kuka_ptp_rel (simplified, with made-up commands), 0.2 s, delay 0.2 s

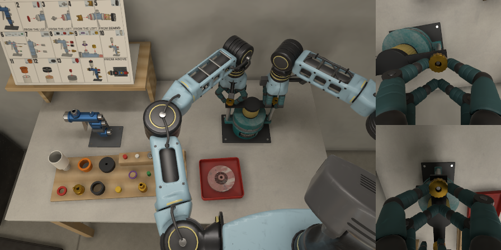R joints 98 11 -94 64 98 -91 -127, 553 -37 203, 0 0 -100, -100 1 0, 22, tips 18 -19 130, 19 19 131, -19 6 126, -19 -5 126. L joints 100 18 -98 65 -80 90 126, 571 97 203, 0 0 -100, 17 99 0, 22, tips 19 19 130, 19 -20 130, -19 -6 127, -19 5 127. Torso joints 651. Base. Camera -10 200 1032, 49 5 -87, 2 -100 -4

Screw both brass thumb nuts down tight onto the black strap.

R: PTP_REL {A1 -0.22, A2 0.17, A3 0.14, A4 -1.41, A5 0.00, A6 -0.41, A7 23.66}
R: GRIP(7.7)
L: PTP_REL {A1 -0.46, A2 0.79, A3 1.08, A4 2.61, A5 -0.86, A6 0.33, A7 -23.55}
L: GRIP(7.5)
